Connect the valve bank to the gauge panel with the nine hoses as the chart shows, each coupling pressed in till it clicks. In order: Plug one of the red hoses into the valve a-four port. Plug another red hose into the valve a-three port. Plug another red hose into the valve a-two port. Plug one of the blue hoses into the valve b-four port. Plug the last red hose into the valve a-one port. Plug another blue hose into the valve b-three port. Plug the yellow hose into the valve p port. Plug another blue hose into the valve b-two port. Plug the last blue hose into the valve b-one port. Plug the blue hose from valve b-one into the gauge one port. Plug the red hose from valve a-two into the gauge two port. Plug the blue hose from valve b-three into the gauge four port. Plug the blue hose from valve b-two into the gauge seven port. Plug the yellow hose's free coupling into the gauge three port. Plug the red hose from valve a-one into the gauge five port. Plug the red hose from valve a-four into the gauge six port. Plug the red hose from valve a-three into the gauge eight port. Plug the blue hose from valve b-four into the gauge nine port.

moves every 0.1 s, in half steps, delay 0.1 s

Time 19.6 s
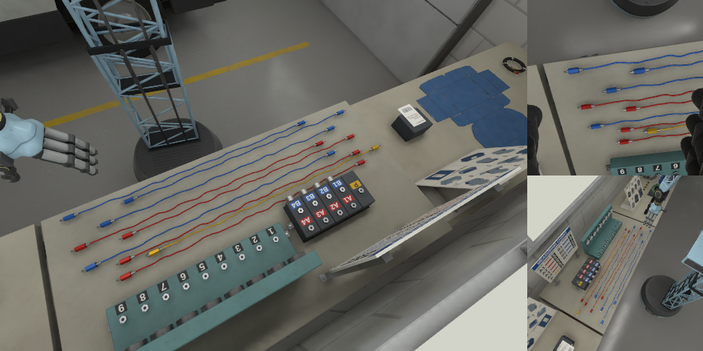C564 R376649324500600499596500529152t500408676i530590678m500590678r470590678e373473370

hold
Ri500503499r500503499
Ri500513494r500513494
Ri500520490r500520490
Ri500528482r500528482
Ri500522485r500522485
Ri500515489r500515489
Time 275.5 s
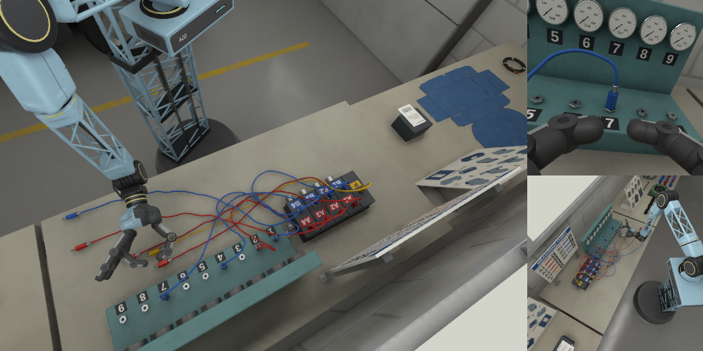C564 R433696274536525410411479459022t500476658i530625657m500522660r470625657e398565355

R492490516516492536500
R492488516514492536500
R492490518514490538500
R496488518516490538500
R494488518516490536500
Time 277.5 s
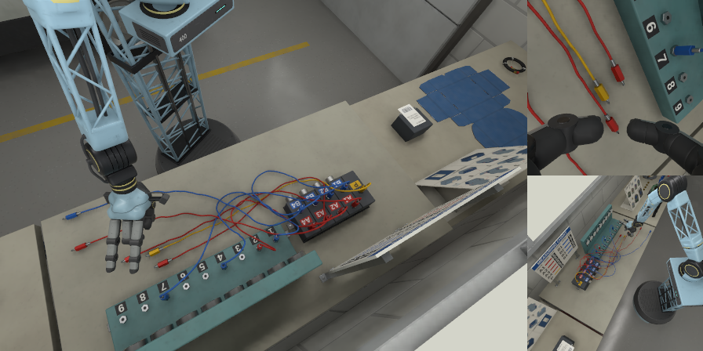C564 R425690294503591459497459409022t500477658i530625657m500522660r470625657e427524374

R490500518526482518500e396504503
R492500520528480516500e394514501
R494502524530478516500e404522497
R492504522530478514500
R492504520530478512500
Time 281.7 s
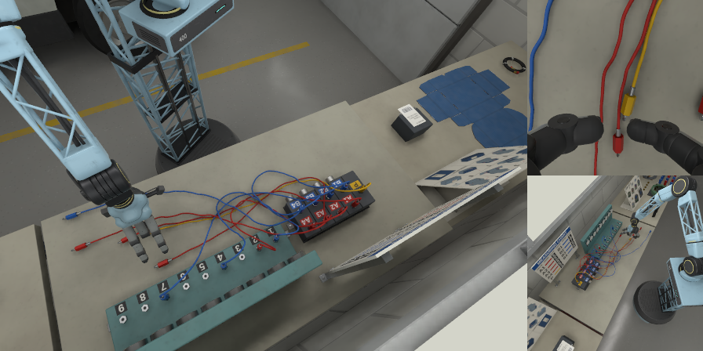C564 R418703305498600494546496412022t500477658i530625657m500522660r470625657e389541370

R508498486
R502500494
hold
hold
hold
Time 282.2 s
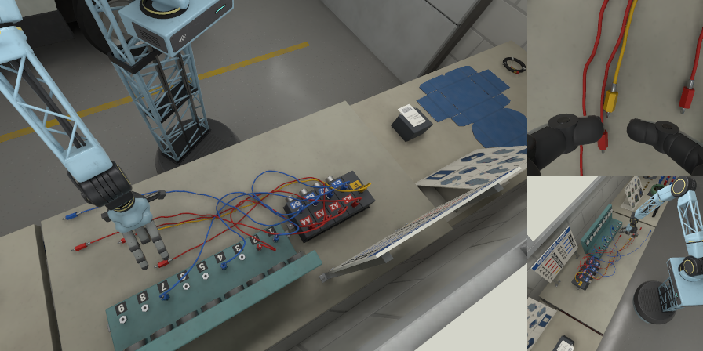C564 R420703302499600492546493411022t500477658i530625657m500522660r470625657e389541369

R506514502500504500500
R512532504500510500500
R516554504500518502500
R514566504498522502500
R512566502498518502500
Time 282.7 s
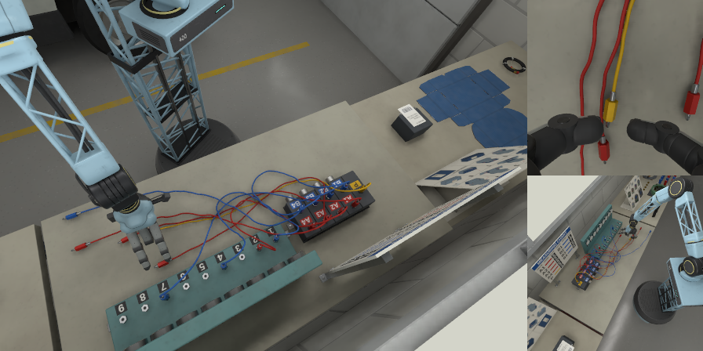C564 R422711302497600492538493408022t500477658i530625657m500522660r470625657e396546364

R506556502498510500500
R502542502
R500528502
R502514502
hold
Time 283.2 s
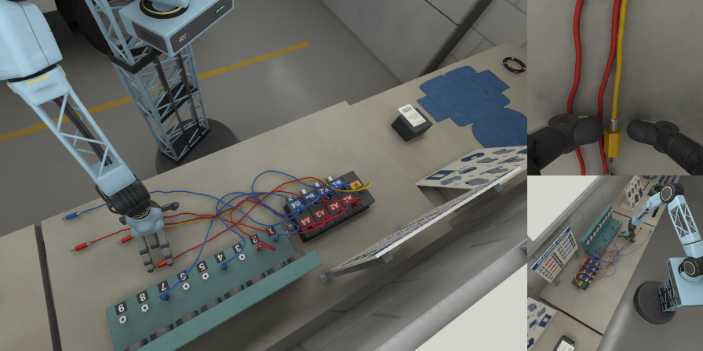C564 R423722303497600491532493406022t500477657i530625657m500522660r470625657e401552360

R500502500500500500500t500499501
hold
hold
Rt500502501m500496500
R502502500t500504501m500495500
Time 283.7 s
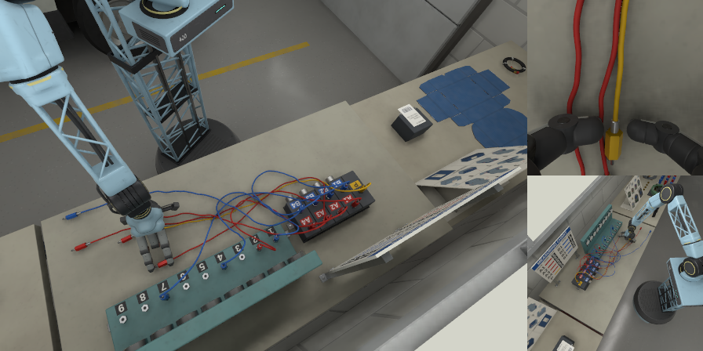C564 R423722303497600491532493406021t500477657i530625657m500521660r470625657e400552360

Rm500495500
R502502498t500503501m500495500
Rt500503501m500495500e496504500
Rm500495500
Rt500503501m500495500
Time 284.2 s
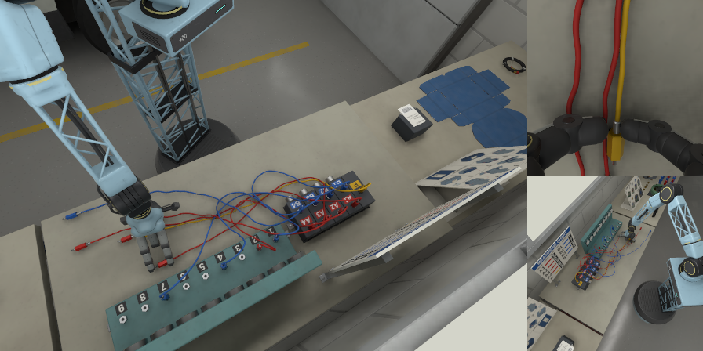C564 R423722303497600491532493406008t500482657i530625657m500514660r470625657e400553360

Rt500503501m500500499
Rt500503501m500501500
Rt500501499i500499501m500496498
Rt500501498i500496503m500493497r500497503
Rt500500499i500495504r500496503
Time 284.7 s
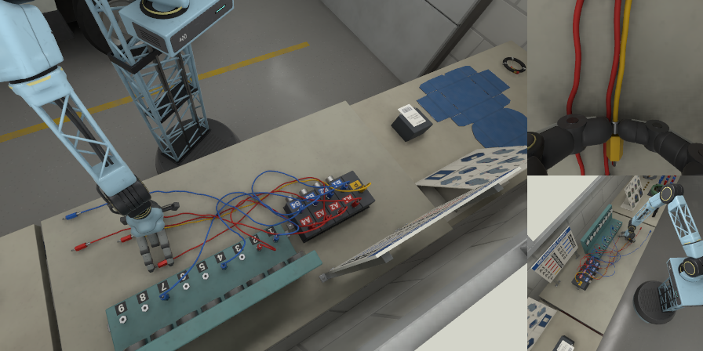C564 R423722303497600491532493406003t500485657i530624658m500511659r470624657e400553360

Ri500495504m500495498
Rt500501500r500498502
R500496500r500497502
R500484502t500502500i500498502
R500472502m500496498r500498502
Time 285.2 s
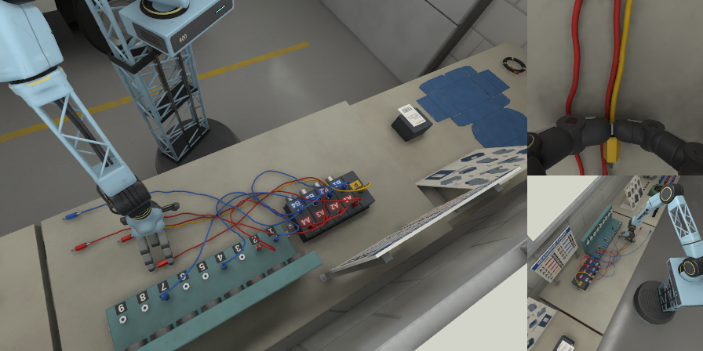C564 R423721303497600491532493406001t500484657i530619662m500508659r470618662e400552360

R500464500t500503499i500498502m500495498r500498501
R500464500i500496503m500494497r500496503
R500466500t500504498m500493497r500496503
R500472500t500505498i500496502m500492496r500495504
Ri500496503r500494504
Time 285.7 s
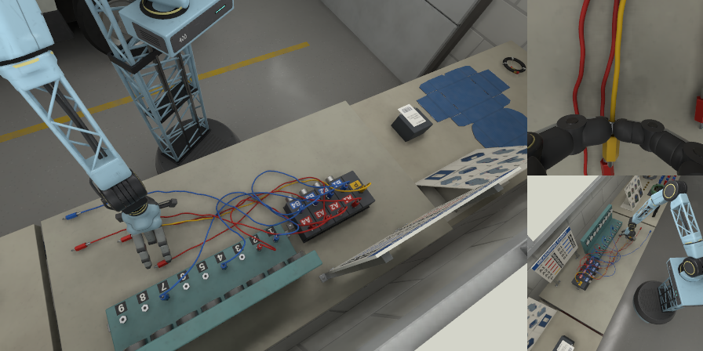C564 R423713303497600491532493406000t500484657i530614665m500508660r470615665e399546364

Rt500506497i500494504m500490495
Rt500507497i500493504m500489494r500496503
Ri500495503r500495503
R500496500t500508496i500495503m500488493r500495503
R504482500498502498500i500496502m500487492r500497502e496486508
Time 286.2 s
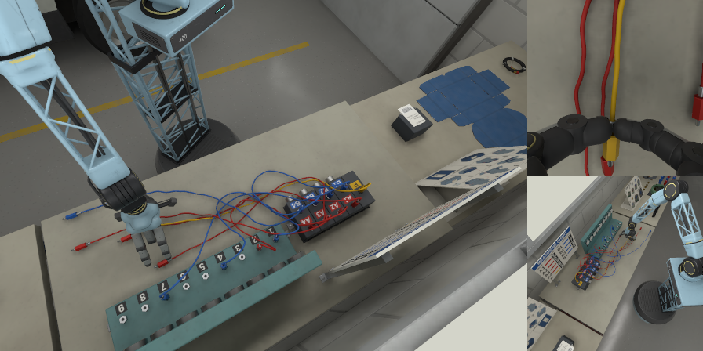C564 R423713303497600491532493406000t500485658i530607670m500508660r470606671e399545364

R510466502494506496500t500509495i500495503m500486491r500496502e496470518
R516456504488514490500
R520458506484522482500i500496502m500485490r500496502
R522460504484526478500t500510494i500496502m500484489r500496502
R522464504484526476500i500496502m500483489r500496502
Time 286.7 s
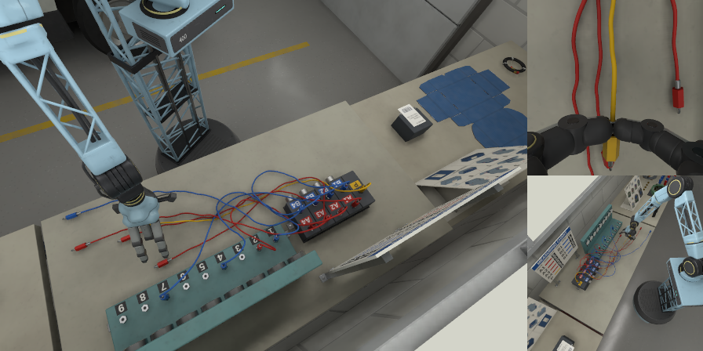C564 R427703303505598481518481403000t500485658i530600674m500508660r470601673e399536370

R526468504484526476500r500496502
R528470504484528476500t500511493i500497501m500482488r500497501
R530472506484528476500t500512493i500497501m500481487r500497501
R532474506486528474500
R534476506486526474500m500480486
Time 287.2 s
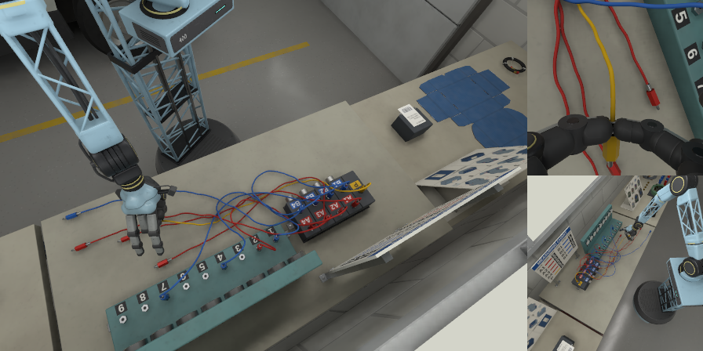C564 R435696304519592465489467406000t500485658i530596675m500508660r470596675e404527375

R534478506486526474500m500481487
R538478504486526474500t500513492m500479485
R540480506488526472500i500501500m500478485
R540480506488524472500t500514491i500502499m500477484r500502499
R540482506488524472500i500503499m500477483r500503499e512502496
